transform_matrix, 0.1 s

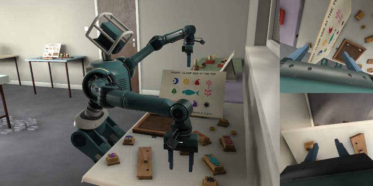R 482 -607 104, 0 0 -100, -100 7 0, 55. L 503 211 324, 0 0 -100, 0 -100 0, 110. Base. Camera 501 -1305 580, -20 94 -29, 98 20 -4
right matrix: -0.070 -0.998 0.001 0.482 -0.998 0.070 0.003 -0.607 -0.003 0.000 -1.000 0.104; gripper: 0.055
left matrix: 1.000 0.001 0.001 0.503 0.001 -1.000 0.000 0.211 0.001 0.000 -1.000 0.324; gripper: 0.110
base: 0.000 0.000 0.000

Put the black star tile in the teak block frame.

right matrix: -0.070 -0.998 0.000 0.482 -0.998 0.070 0.002 -0.606 -0.002 0.000 -1.000 0.104
base: 0.004 -0.003 0.037
